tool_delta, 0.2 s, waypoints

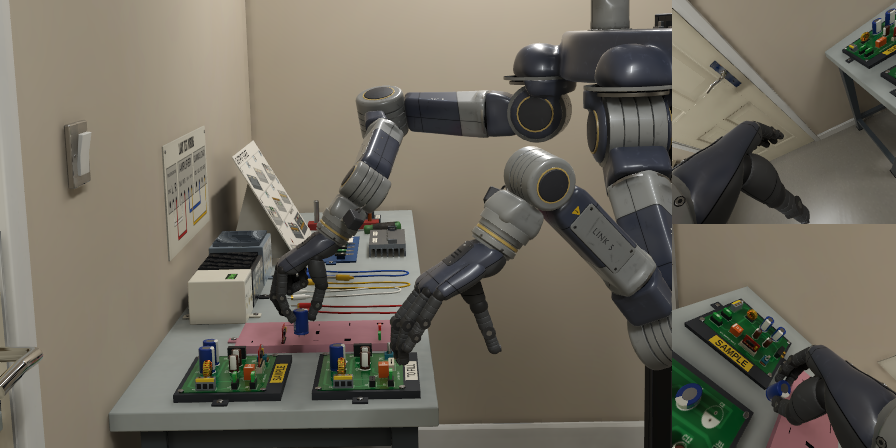R -74 456 1823, -1 100 0, -100 -1 -6, 17, tips 15 30 124, 24 63 125, 6 63 125, -10 43 56, -22 42 51. L 124 384 1335, 0 100 0, 99 0 13, 96, tips 15 12 123, 21 -106 124, 4 -106 125, -13 -107 122, -28 -104 102. Base. Camera 1339, -1 17 99, 100 3 0

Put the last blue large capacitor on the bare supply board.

R516486501500500519485t501512496i498494498m500495498r500500500l500500500 L500500500500500500500 B500500500
